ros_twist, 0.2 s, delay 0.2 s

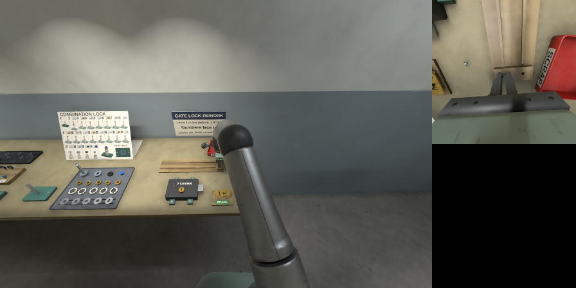R 659 138 36, 0 0 -100, 100 4 0, 8. Camera 17 151 750, 76 1 -65, 1 -100 0

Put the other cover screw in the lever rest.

twist: {linear: {x: 0.000, y: 0.000, z: -0.008}, angular: {x: 0.00, y: 0.00, z: 0.00}}
gripper: {position: 0.000}
